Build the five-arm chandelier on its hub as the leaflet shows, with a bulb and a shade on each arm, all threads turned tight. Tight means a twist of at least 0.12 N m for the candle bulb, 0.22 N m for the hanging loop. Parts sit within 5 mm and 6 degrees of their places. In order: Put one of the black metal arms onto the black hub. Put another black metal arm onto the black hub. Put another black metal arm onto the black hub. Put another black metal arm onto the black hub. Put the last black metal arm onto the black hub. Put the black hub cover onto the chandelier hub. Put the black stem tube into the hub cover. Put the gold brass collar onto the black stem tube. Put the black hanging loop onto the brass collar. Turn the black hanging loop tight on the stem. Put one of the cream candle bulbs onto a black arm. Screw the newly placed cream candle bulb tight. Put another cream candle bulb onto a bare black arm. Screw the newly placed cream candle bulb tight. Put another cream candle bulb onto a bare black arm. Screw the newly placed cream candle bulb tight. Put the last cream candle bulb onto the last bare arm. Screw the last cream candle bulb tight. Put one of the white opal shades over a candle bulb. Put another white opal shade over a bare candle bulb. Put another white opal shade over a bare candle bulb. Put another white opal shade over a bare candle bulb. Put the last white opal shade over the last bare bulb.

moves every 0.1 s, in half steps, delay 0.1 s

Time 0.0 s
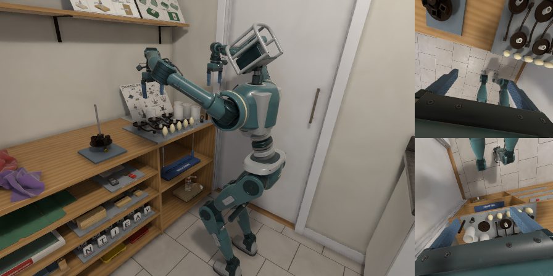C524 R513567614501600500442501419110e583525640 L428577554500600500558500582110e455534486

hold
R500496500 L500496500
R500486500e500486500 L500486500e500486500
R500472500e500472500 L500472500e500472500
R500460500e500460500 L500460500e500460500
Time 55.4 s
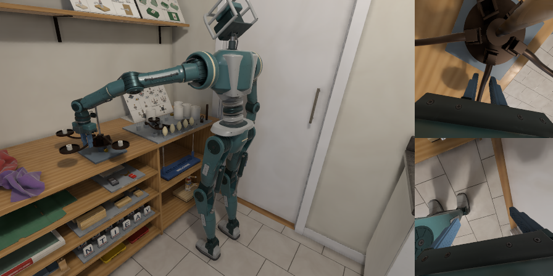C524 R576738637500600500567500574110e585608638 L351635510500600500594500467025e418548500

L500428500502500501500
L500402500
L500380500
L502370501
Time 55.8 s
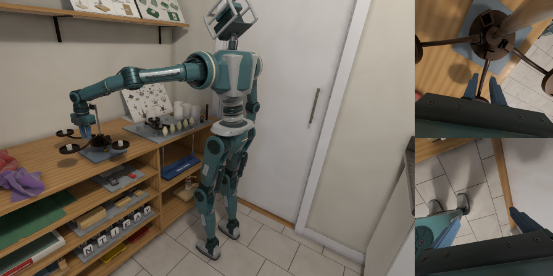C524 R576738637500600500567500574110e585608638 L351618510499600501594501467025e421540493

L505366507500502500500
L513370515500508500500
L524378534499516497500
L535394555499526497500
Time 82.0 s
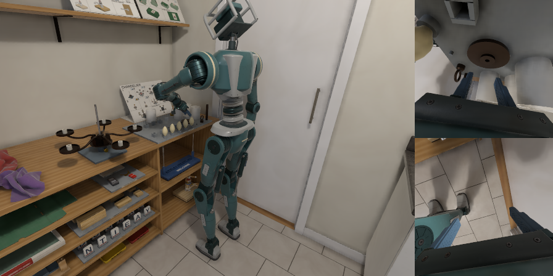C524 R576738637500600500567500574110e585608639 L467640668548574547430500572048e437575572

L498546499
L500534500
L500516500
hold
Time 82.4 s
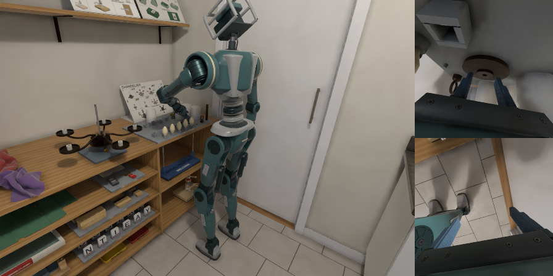C524 R576738637500600500567500574110e585608639 L467649668548574547430500572048e441579573

hold
L498500499499500502478
hold
hold
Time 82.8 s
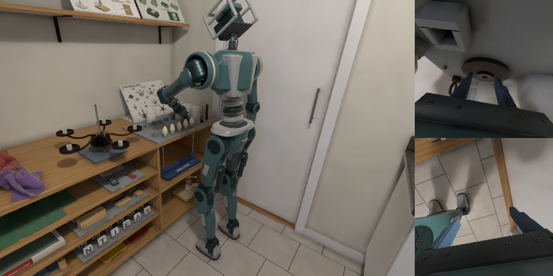C524 R576738637500600500567500574110e585608639 L467649668548575546431500572042e441579573

hold
hold
hold
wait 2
L500486500
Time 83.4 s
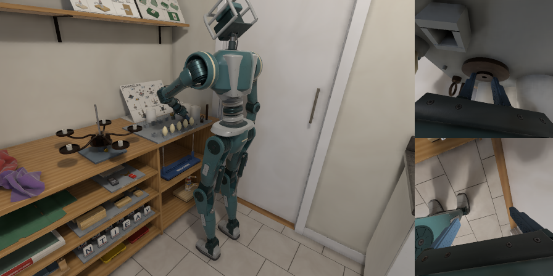C524 R576738637500600500567500574110e585608639 L467649668548575546430500572035e441579573

L498470499498498499500
L489456490490488497500
L476450473478478496500
L451446450465466494500
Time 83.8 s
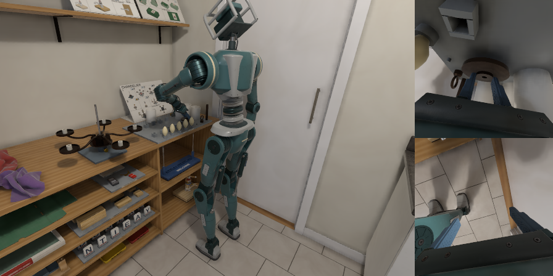C524 R576738637500600500567500574110e585608639 L464641665545578545425506565035e434572571

L430448428455456492500
L418452413453450492500e438424450
L413454409453446495500e445426444
L413454409456444499500e454430444
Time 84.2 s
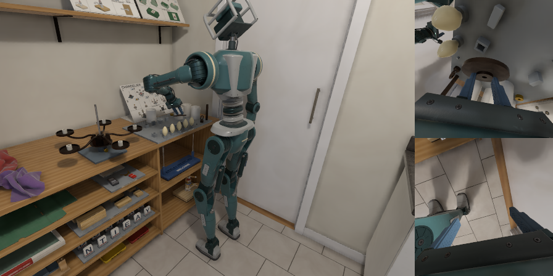C524 R576738637500600500567500574110e585608638 L448630648535588532408526529035e421557561

L413456409458444500500e463434444
L412454406459444502500
L412454406462442504500
L411454408463440507500
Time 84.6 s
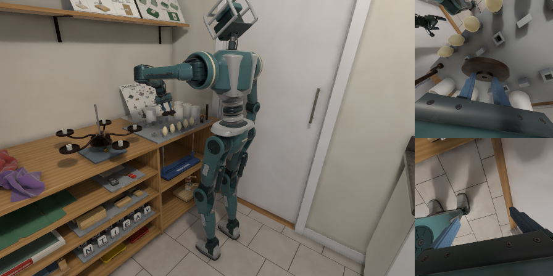C524 R576738637500600500567500574110e585608638 L430621629523596518405526482035e414544548

L410454407464440509500
L411452408468440511500
L411452408471438515500
L411452408472438517500e498452454
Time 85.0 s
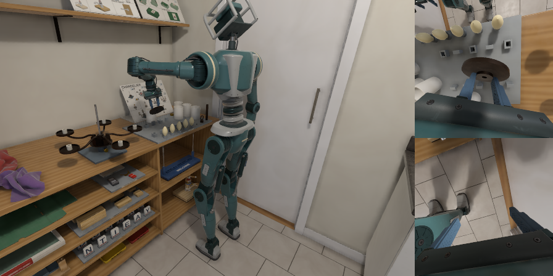C524 R576738637500600500567500574110e585608638 L412611609510599503422510438035e412534537

L411452408472438520500
L411450408476438522500
L411450408478438523500
L411450408481438526500
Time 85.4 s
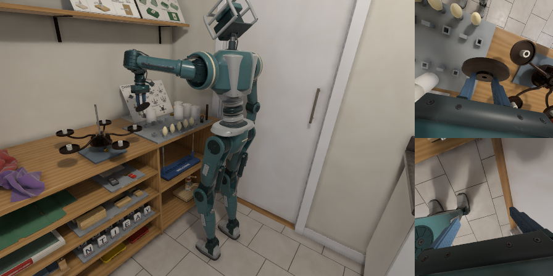C524 R576738637500600500567500574110e585608639 L394601590497599487458488410035e412527527

L411450408482438529500
L411450408484440532500
L411450408486442533500
L411450408489442537500e507482472
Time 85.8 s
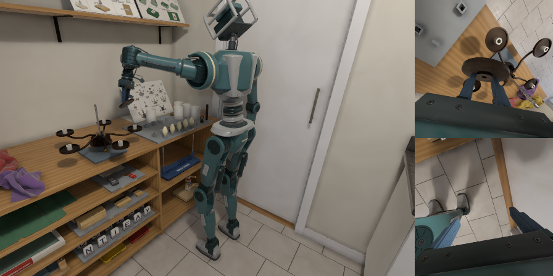C524 R576738637500600500567500574110e585608639 L375590570484595472505473404035e414523519

L413448409491442538500e507482477
L411446408493444541500e506486478
L411448408494444544500e507488481
L413450409495446547500
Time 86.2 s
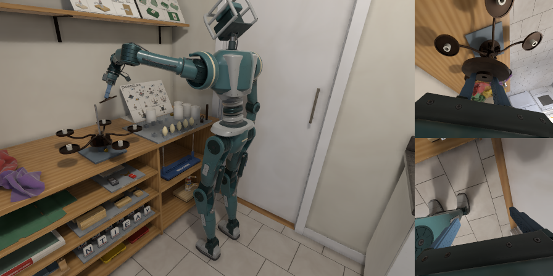C524 R576738637500600500567500574110e585608639 L357580551472586458551477417035e415520514

L419456414498448546500
L434474430499456544500
L450496451500466538500e497518496
L474514476500480522500e496522498
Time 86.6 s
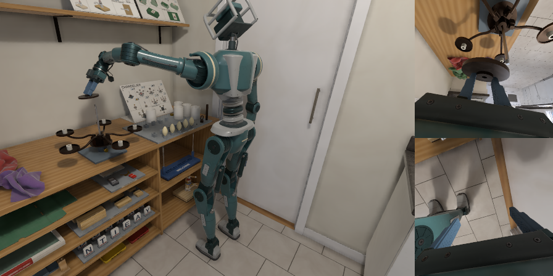C524 R576738637500600500567500574110e585608639 L343574536462576447579496439035e415521512

L491522491
L500518500
L500508500499500502500
hold
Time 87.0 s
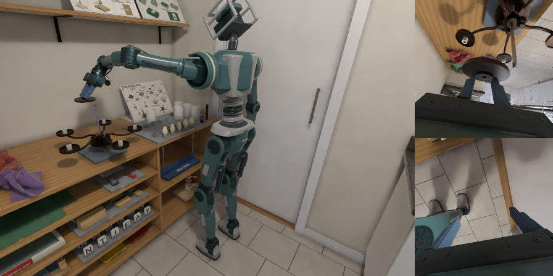C524 R576738637500600500567500574110e585608639 L342578535461574445581500442035e415523512

L500500500500500500500
hold
hold
L513502495
L529504490
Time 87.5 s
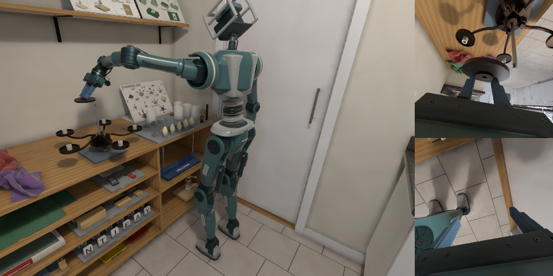C524 R576738637500600500567500574110e585608639 L343578534461574445581500442035e415523511

L552506481
L565508476
L555508478
L539504483
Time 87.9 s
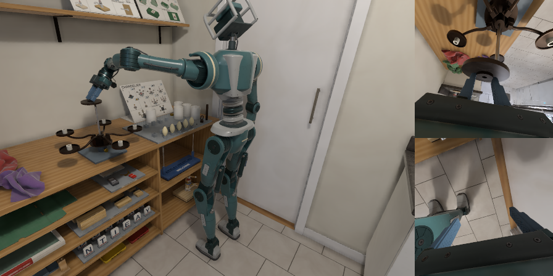C524 R576738637500600500567500574110e585608639 L354580530461574446581500442035e418525500

L520502492
hold
hold
hold
L500500500
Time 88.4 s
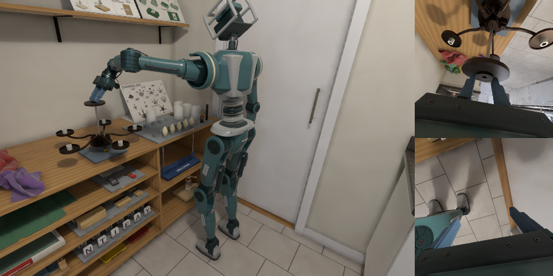C524 R576738637500600500567500574110e585608639 L357580529461575446581500442035e419525498

L500502500
L500506500
L500510500
L500510500
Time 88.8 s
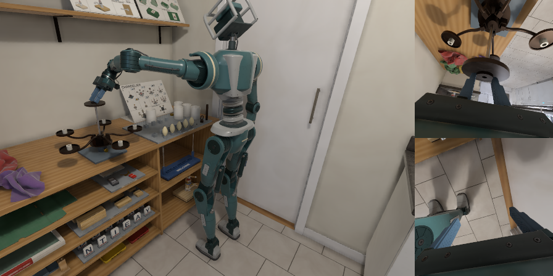C524 R576738637500600500567500574110e585608639 L357581529461575446581500442035e419526498

L500510500
L500512500
L500512500
L500510500
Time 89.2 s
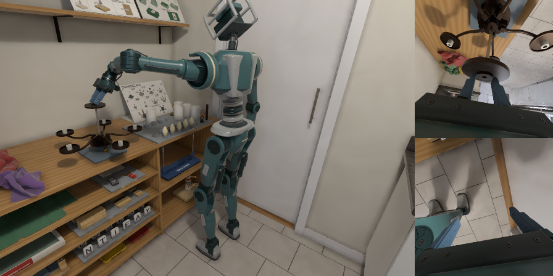C524 R576738637500600500567500574110e585608639 L357584529461574446581500442035e419526499

L500510500
L500500500
hold
hold
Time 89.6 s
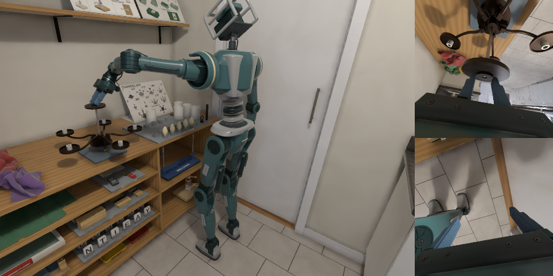C524 R576738637500600500567500574110e585608638 L357584529461575446581500442035e419526499

hold
hold
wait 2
L499500502
L496500503
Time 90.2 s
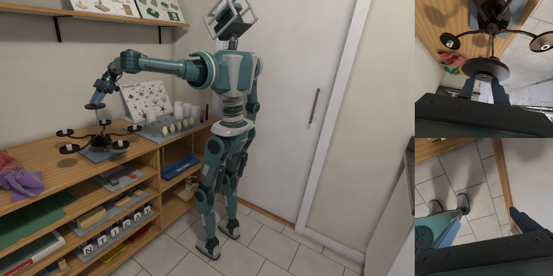C524 R576738637500600500567500574110e585608639 L357584529461575446581500442035e419526499

L499500502
L504500497
hold
L498498495
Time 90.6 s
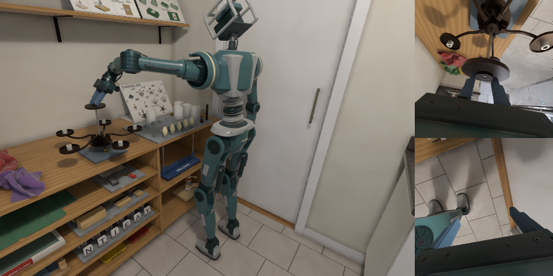C524 R576738637500600500567500574110e585608639 L357584529461575446581500442035e419527498

L496498498
L501500503
L503500504
L501500503
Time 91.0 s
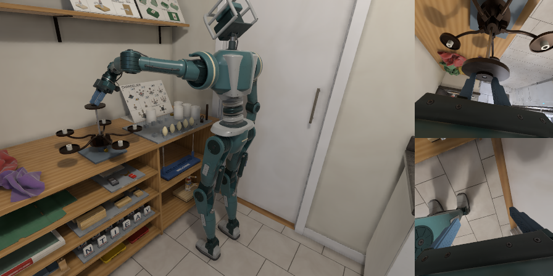C524 R576738637500600500567500574110e585608639 L357584529461575446581500442035e419527499

L498500499
L498506499
L501510498
hold
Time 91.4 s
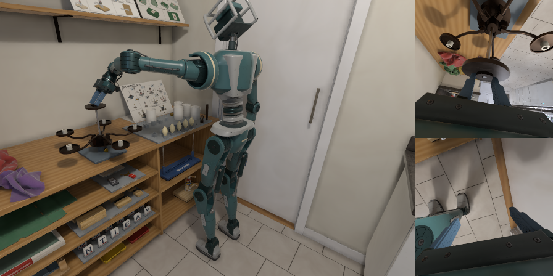C524 R576738637500600500567500574110e585608639 L357585529461575446581500442035e419527499

hold
L500500500
L500512500
L500530500
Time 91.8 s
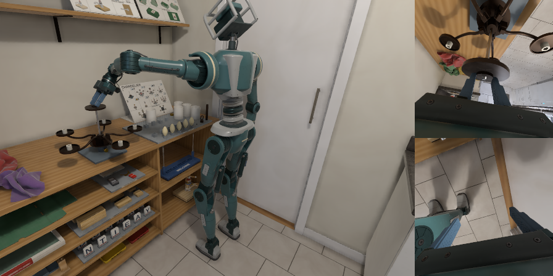C524 R576738637500600500567500574110e585608639 L357586529461575446581500442035e419527499

L500552500
L500572500
L500582500
L500584500
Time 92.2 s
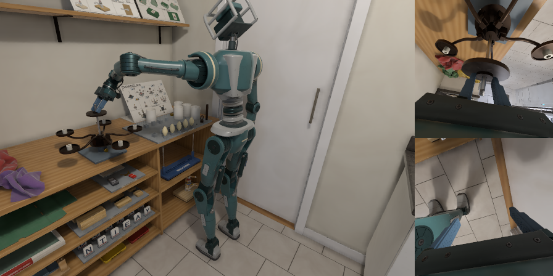C524 R576738637500600500567500574110e585608639 L357598529461574445581500442035e417531502

L500582500500500500500
L500580500
L500572500500500500500
L500558500
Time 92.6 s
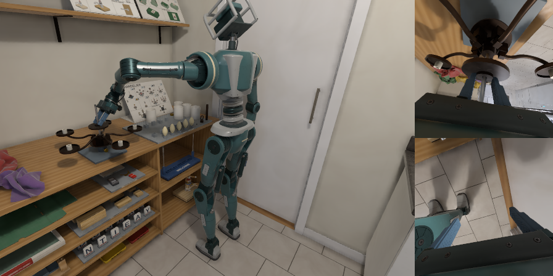C524 R576738637500600500567500574110e585608639 L357615529462574445582499442035e415537507

L500540500
L500524500
L500512500
hold
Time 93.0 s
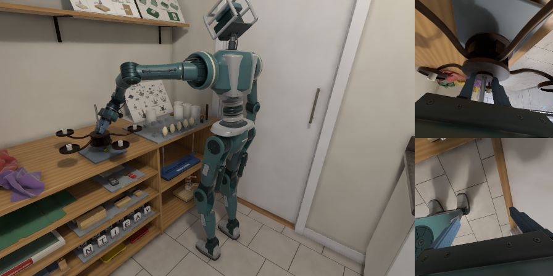C524 R576738637500600500567500574110e585608639 L357623529461574445582499442035e414540510

hold
L500500500500500500500
hold
hold
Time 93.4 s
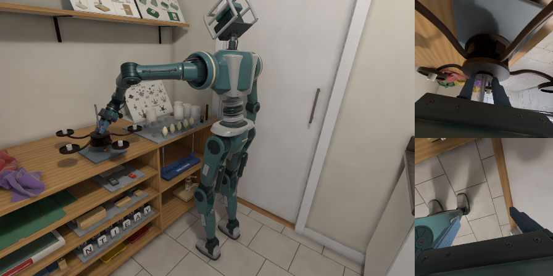C524 R576738637500600500567500574110e585608638 L357623529461574445582500442035e414540510

hold
L498502499500500500513
hold
hold
hold
